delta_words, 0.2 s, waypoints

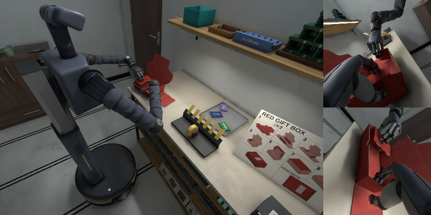R -35 753 1005, 27 93 24, -36 -14 92, 34, tips 15 22 124, 23 71 126, 6 71 125, -10 40 66, -22 39 60. L -172 738 1167, 33 88 -35, -61 48 63, 47, tips 14 -16 124, 24 -77 125, 6 -79 125, -10 -42 58, -22 -41 53. Base. Camera 807, 2 67 74, 100 -2 0

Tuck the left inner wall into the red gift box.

R right 2 away 2 ccw 1 close 10t500506500i500495500m500495500l500500499 L down 5 away 1 tipleft 1 close 15t501494499i500502500m499506499r500500501l501500501 B500500500
